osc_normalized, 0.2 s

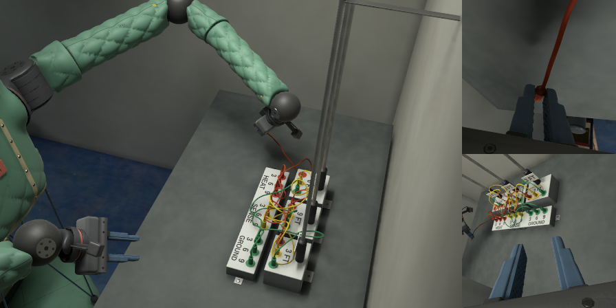R 629 -205 308, 60 58 -55, 31 -81 -50, 31. L 741 511 97, -39 40 -83, -54 -83 -14, 12. Base. Camera 1032 -835 1249, -21 71 -68, 95 30 1

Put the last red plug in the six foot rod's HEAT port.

[0.000, 0.000, 0.000, 0.000, 0.000, 0.000, 0.45, 0.007, -0.036, 0.206, -0.028, -0.218, 0.048, 0.99, 0.000, 0.000, 0.000]
